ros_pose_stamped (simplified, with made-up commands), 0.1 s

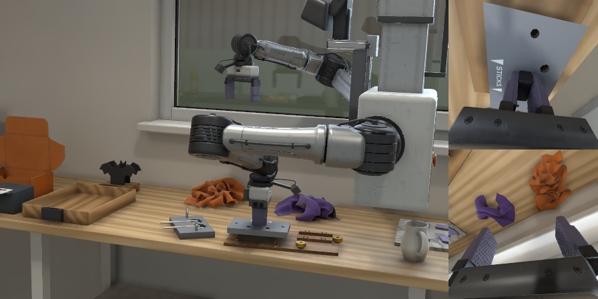R 527 -347 389, 1 0 -100, 93 -36 1, 94. L 367 -36 65, 0 0 -100, -13 99 0, 18. Base. Camera -89 1671 577, 31 -93 -17, -95 -32 3
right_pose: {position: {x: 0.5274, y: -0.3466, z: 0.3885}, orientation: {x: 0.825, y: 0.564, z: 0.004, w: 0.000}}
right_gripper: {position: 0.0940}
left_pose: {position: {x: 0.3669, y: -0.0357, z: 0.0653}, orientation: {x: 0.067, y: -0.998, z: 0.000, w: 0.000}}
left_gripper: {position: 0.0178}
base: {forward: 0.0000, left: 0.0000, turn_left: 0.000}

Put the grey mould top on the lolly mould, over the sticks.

right_pose: {position: {x: 0.5279, y: -0.3466, z: 0.3888}, orientation: {x: 0.825, y: 0.565, z: 0.004, w: 0.001}}
left_pose: {position: {x: 0.3760, y: -0.0361, z: 0.0985}, orientation: {x: 0.105, y: -0.994, z: 0.000, w: 0.000}}
left_gripper: {position: 0.0000}
base: {forward: 0.0001, left: 0.0000, turn_left: 0.000}
